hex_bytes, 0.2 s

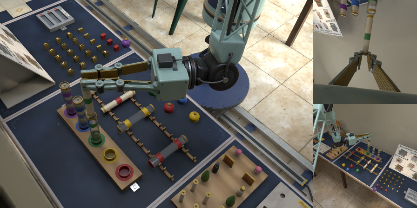R -139 578 513, -99 0 -15, 15 0 -99, 20. Base. Camera 896, 4 79 61, 100 -5 0

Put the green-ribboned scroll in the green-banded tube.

8AE7FC7FC7FC80B81EF0A800800800
